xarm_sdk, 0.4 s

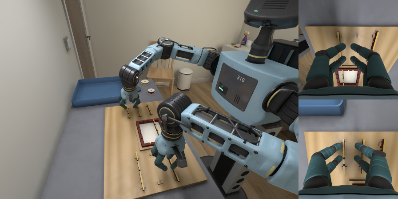R 550 -200 56, 1 -34 -94, -100 -2 0, 30, tips 19 -23 131, 19 23 131, -19 23 131, -19 -23 131. L 470 194 82, 0 -2 -100, 100 0 0, 10, tips 19 13 131, 19 -13 131, -19 -13 131, -19 13 131. Base. Camera 601 464 518, -20 -81 -55, -97 23 2
right.set_servo_cartesian([550.0, -200.3, 56.1, -179.9, -20.0, -88.9])
right.set_gripper_position(226)
right.move_thumb(18.6, -23.0, 131.0)
right.move_index(18.6, 22.9, 131.3)
right.move_middle(-18.6, 22.9, 131.3)
right.move_ring(-18.6, -23.3, 131.1)
left.set_servo_cartesian([470.0, 193.7, 81.6, -179.8, 1.2, 90.3])
left.set_gripper_position(76)
left.move_thumb(18.6, 12.9, 130.7)
left.move_index(18.6, -13.3, 130.8)
left.move_middle(-18.6, -12.9, 131.1)
left.move_ring(-18.6, 13.3, 130.8)
base.move(0.0, 0.0, 0.0)

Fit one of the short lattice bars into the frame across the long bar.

right.set_servo_cartesian([550.2, -202.0, 55.6, -179.8, -19.9, -88.9])
right.set_gripper_position(227)
right.move_thumb(18.6, -22.4, 131.1)
right.move_index(18.6, 22.6, 131.4)
right.move_middle(-18.6, 22.6, 131.4)
right.move_ring(-18.6, -23.6, 131.4)
left.set_servo_cartesian([469.8, 193.9, 81.5, -179.8, 1.1, 90.2])
left.set_gripper_position(77)
left.move_thumb(18.6, 13.6, 130.8)
left.move_middle(-18.6, -12.8, 131.1)
left.move_ring(-18.6, 13.4, 130.8)
base.move(0.0, -0.1, 0.0)
